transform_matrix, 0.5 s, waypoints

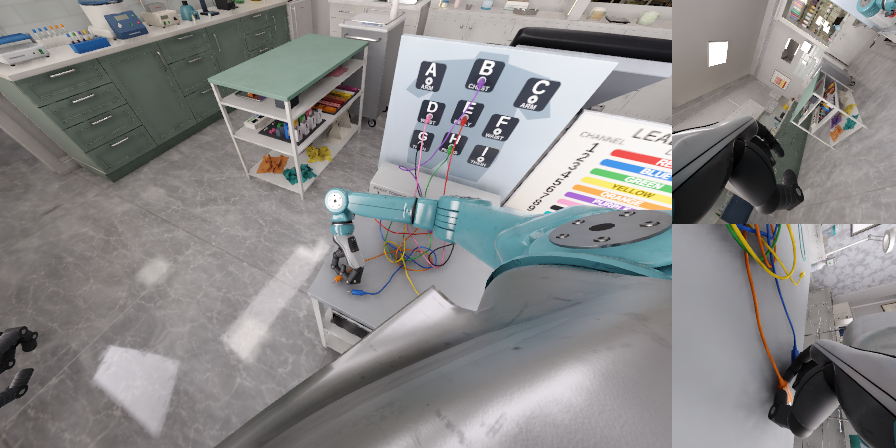R 337 -199 0, -7 52 -85, -99 -12 0, 3, tips 17 34 106, 19 60 107, 6 43 74. L 428 338 182, 55 -6 -83, -71 50 -50, 13, tips 18 -27 107, 17 -67 108, 7 -43 74. Base. Head -33 52. Camera 116 -41 598, 52 -34 -79, -55 -84 0
right matrix: 0.101 -0.993 -0.066 0.337 -0.843 -0.121 0.524 -0.199 -0.528 0.002 -0.849 0.000; gripper: 0.003; thumb: 0.017 0.034 0.106; index: 0.019 0.060 0.107; middle: 0.006 0.043 0.074
left matrix: -0.448 -0.705 0.549 0.428 -0.863 0.501 -0.061 0.338 -0.232 -0.502 -0.833 0.182; gripper: 0.013; thumb: 0.018 -0.027 0.107; index: 0.017 -0.067 0.108; middle: 0.007 -0.043 0.074
base: 0.000 0.000 0.000
head: -0.581 0.908

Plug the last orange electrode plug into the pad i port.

right matrix: 0.101 -0.993 -0.064 0.337 -0.843 -0.120 0.525 -0.199 -0.529 0.001 -0.849 -0.005; gripper: 0.000; thumb: 0.020 0.052 0.096; index: 0.022 0.043 0.097; middle: 0.006 0.044 0.068
left matrix: -0.448 -0.706 0.549 0.429 -0.863 0.501 -0.061 0.338 -0.232 -0.501 -0.834 0.182; gripper: 0.012
head: -0.579 0.908
